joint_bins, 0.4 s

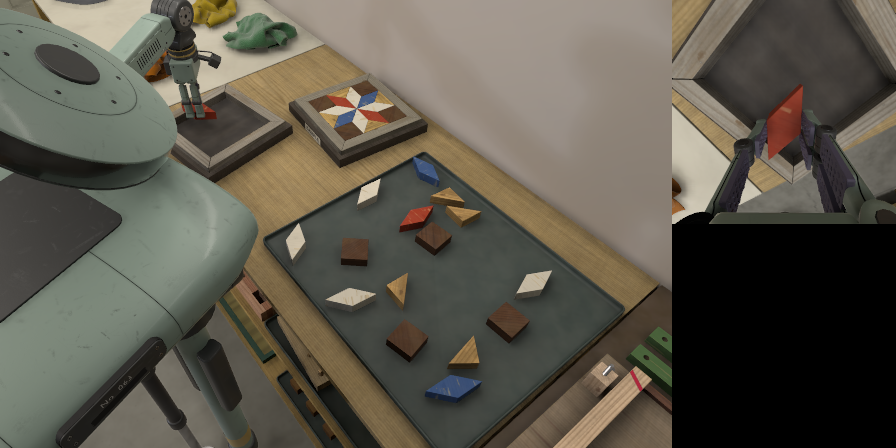R joints -84 103 82 74 80 101 63, 643 429 83, 0 0 -100, -81 -58 0, 38. Torso joints 609. Base. Camera -64 -473 882, 54 36 -76, 55 -83 -1

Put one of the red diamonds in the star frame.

129 127 128 127 128 128 130 0 128 128 128 128
